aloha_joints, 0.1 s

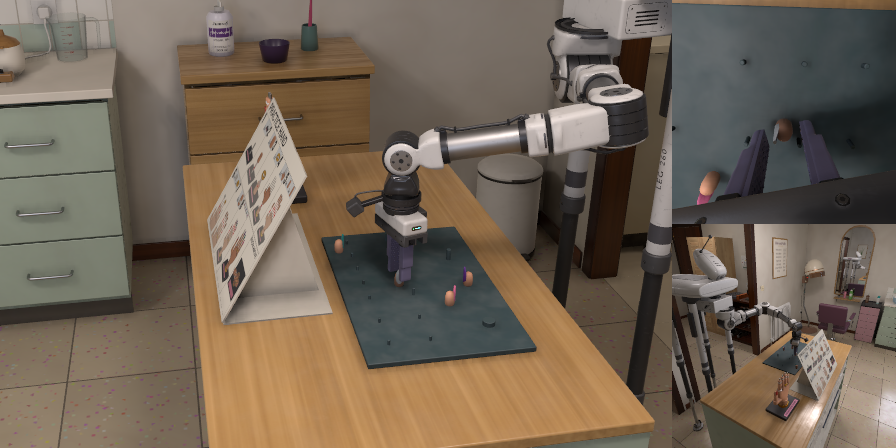R joints -71 96 100 99 -95 -79 -32, 722 199 43, 0 0 -100, 9 -100 0, 31. Torso joints 669. Base. Camera 1308 1527 825, -30 -85 -43, -94 33 0
[-1.236, 1.681, 1.750, 1.724, -1.652, -1.379, -0.565, 0.29, 0.669, 0.000, 0.000, 0.000]

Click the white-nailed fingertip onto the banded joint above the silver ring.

[-1.231, 1.687, 1.775, 1.722, -1.654, -1.354, -0.565, 0.00, 0.666, 0.000, 0.000, 0.000]
